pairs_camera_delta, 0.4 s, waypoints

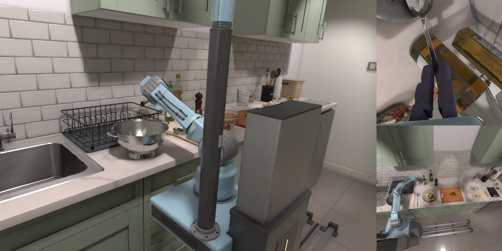R -173 -111 1557, 27 49 83, -31 -77 56, 7. Base. Camera 1351, 5 -96 -29

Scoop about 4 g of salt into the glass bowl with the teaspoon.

position x=+0 y=+3 z=-2 rotation rx=+0.1 ry=-7.1 rz=+0.0 grip=-6 | base forward=+0 left=-1 turn_left=+0.0
